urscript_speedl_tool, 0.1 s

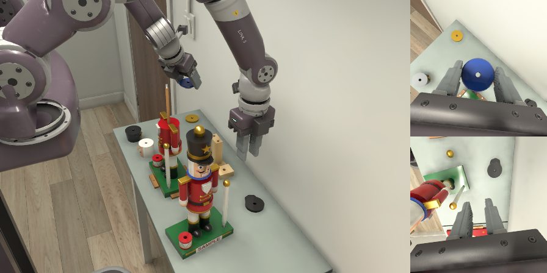R 111 541 679, -1 100 -1, 87 1 49, 25. L -44 512 989, 30 84 45, 84 -1 -54, 56. Base. Camera 780, 1 59 81, 100 -1 0

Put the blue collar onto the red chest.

speedl(in_tool([0.000, 0.000, 0.000, 0.00, 0.00, 0.00]), a=5) # right
rq_move(187) # right
speedl(in_tool([-0.081, 0.036, -0.211, 0.09, -0.01, -0.14]), a=5) # left
rq_move(112) # left
set_base([0.000, 0.000, 0.00])
